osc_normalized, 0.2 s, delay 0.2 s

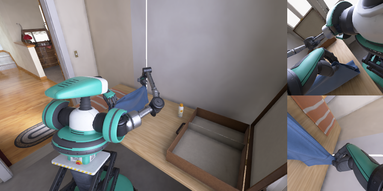R 707 -215 207, 31 -26 -91, 50 86 -8, 0, tips 15 44 122, 17 59 126, 3 53 124, -13 50 122, -28 52 109. L 308 -55 206, -6 -13 -99, 38 92 -14, 2, tips 16 -42 122, 23 -60 126, 4 -60 125, -13 -54 122, -28 -55 109. Base. Camera -436 -517 785, 83 23 -50, 26 -97 -1

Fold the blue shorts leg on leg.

[0.038, 0.096, -0.099, -0.010, 0.009, -0.010, 1.00, 0.000, 0.000, 0.000, 0.000, 0.000, 0.000, 0.000, 0.000, 0.000, 0.000, 0.000, 0.000, 0.000, 0.000, 0.000, 0.037, 0.094, -0.101, -0.036, 0.009, 0.001, 1.00, 0.000, 0.000, 0.000, 0.000, 0.000, 0.000, 0.000, 0.000, 0.000, 0.000, 0.000, 0.000, 0.000, 0.000, 0.000, 0.000, 0.000, 0.000]
